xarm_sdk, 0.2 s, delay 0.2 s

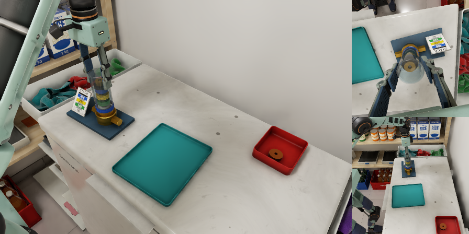R 452 321 178, 1 -1 -100, -12 99 -1, 55. Base. Camera 97 -269 605, 58 48 -66, 65 -76 3
arm.set_servo_cartesian([451.8, 321.4, 178.1, -179.4, 0.5, -172.9])
arm.set_gripper_position(337)
base.move(0.0, 0.0, 0.0)

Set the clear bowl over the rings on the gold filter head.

arm.set_servo_cartesian([451.6, 320.8, 169.2, -179.4, 0.5, -172.9])
arm.set_gripper_position(248)
base.move(-0.1, 0.1, 0.0)
